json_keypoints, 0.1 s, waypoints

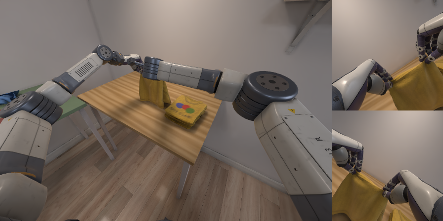R 705 139 204, 51 13 -85, 85 -21 48, 0, tips 16 41 124, 22 54 127, 5 58 125, -12 49 121, -28 50 109. L 765 260 206, 36 -34 -87, -76 43 -48, 0, tips 16 -38 124, 22 -53 126, 4 -54 126, -13 -47 122, -28 -49 109. Base. Head 9 40. Camera 134 13 454, 76 12 -64, 16 -99 0
{"right": {"points": [643.0, 123.1, 305.4, 695.9, 141.0, 198.7, 713.3, 136.7, 208.6], "thumb": [16.2, 40.7, 124.4], "index": [21.7, 54.5, 126.9], "middle": [4.6, 57.9, 124.6], "ring": [-12.4, 48.6, 121.3], "little": [-28.0, 50.5, 109.4]}, "left": {"points": [722.5, 300.3, 310.6, 757.8, 264.1, 201.3, 773.2, 255.3, 211.0], "thumb": [16.0, -38.1, 124.2], "index": [21.8, -53.2, 126.5], "middle": [3.9, -53.5, 125.9], "ring": [-13.0, -47.0, 122.0], "little": [-27.6, -48.9, 109.2]}, "base": [0.0, 0.0, 0.000], "head": [0.160, 0.700]}

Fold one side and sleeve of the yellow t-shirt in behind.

{"right": {"points": [617.6, 138.8, 277.5, 665.3, 157.7, 168.6, 682.8, 153.4, 177.3], "thumb": [19.9, 78.0, 103.5], "index": [18.2, 28.2, 114.7], "middle": [5.0, 49.3, 121.2], "ring": [-12.0, 48.7, 122.0], "little": [-28.0, 50.9, 109.4]}, "left": {"points": [697.0, 314.0, 282.5, 726.7, 279.7, 171.0, 742.4, 270.9, 179.7], "thumb": [20.6, -75.4, 104.0], "index": [18.6, -28.6, 114.7], "middle": [5.2, -42.3, 119.8], "ring": [-12.9, -47.8, 121.9], "little": [-27.2, -49.3, 109.1]}, "head": [0.148, 0.697]}
